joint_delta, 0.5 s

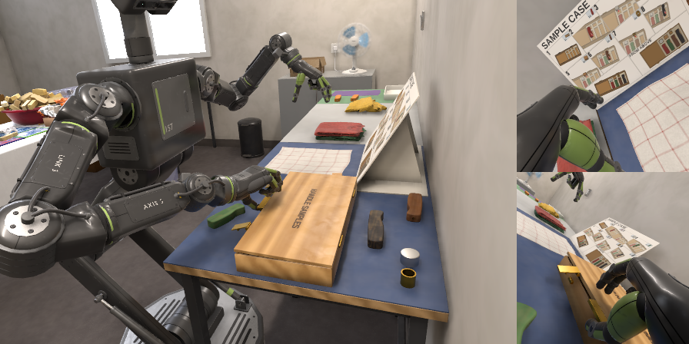R joints 40 63 -73 133 18 -13 39, 352 -47 60, 29 53 -80, 40 69 60, 46, tips 16 16 124, 24 77 126, 6 77 125, -10 40 66, -21 39 60. L joints -13 67 50 120 76 -95 11, 349 463 198, 0 0 -100, -100 0 0, 96, tips 15 12 123, 23 -106 124, 6 -106 125, -10 -40 67, -21 -39 60. Torso joints 335. Base. Camera 634 -781 446, -35 86 -37, 93 35 -9

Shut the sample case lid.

R489496504490494509500498t496502499i500499500m500499500r500500500l500500500 L500500499500500500500500t500500500i500500500r500500500l500500500 B500500500
